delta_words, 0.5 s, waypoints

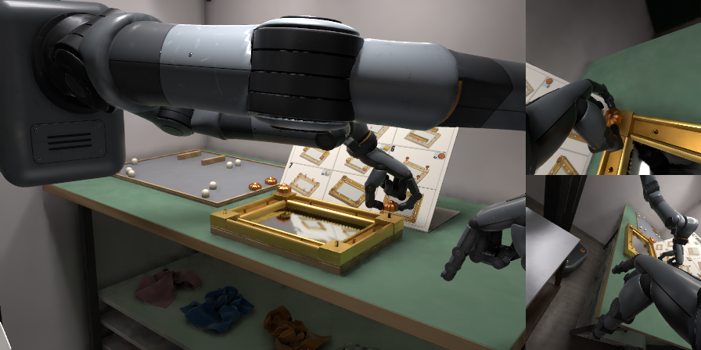R 293 290 590, -2 100 0, -62 -1 78, 71, tips 17 -13 122, 29 105 124, 6 43 75, -13 40 67. L 268 332 1020, 2 100 0, -100 2 -4, 16, tips 16 -24 108, 26 -68 109, 6 -45 63, -14 -43 56. Base. Camera 393, 0 25 97, 100 -1 0

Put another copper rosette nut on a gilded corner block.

R right 0 tipaway 0 close 1t500500500i500500500m500500500r500500500 L left 2 down 8 tipaway 0 close 14t502491497i499510496m500500500r500500500 B500500500
